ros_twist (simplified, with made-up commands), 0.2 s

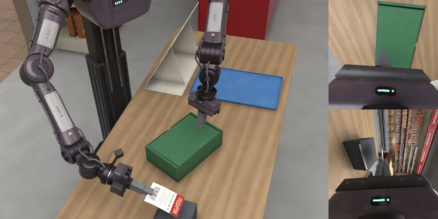R 667 -347 153, 83 49 -26, 22 14 97, 0. L 560 -24 156, 5 -25 -97, -99 -10 -2, 0. Base. Camera 1316 -760 1168, -60 45 -66, 64 77 -5

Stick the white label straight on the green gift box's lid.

right_twist: {linear: {x: 0.002, y: 0.000, z: -0.002}, angular: {x: 0.00, y: 0.00, z: 0.00}}
right_gripper: {position: 0.000}
left_twist: {linear: {x: 0.002, y: 0.001, z: -0.001}, angular: {x: 0.00, y: 0.00, z: 0.00}}
left_gripper: {position: 0.000}
cmd_vel: {linear: {x: 0.000, y: 0.000}, angular: {z: 0.00}}
